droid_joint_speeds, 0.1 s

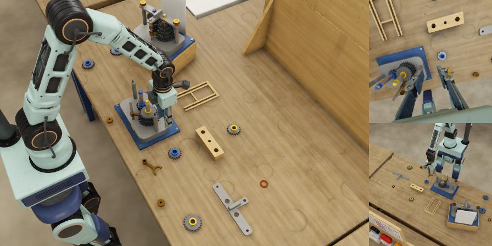R joints -1 24 -2 121 2 36 -3, 434 -1 176, -1 1 -100, 2 -100 -1, 42. Torso joints 451. Base. Camera 86 -751 1301, 29 50 -81, 87 -50 0

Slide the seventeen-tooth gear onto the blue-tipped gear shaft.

[0.33, 0.54, 0.02, -0.05, 0.04, -0.49, -0.34, 0.69, 0.000, 0.000, 0.000, 0.00]
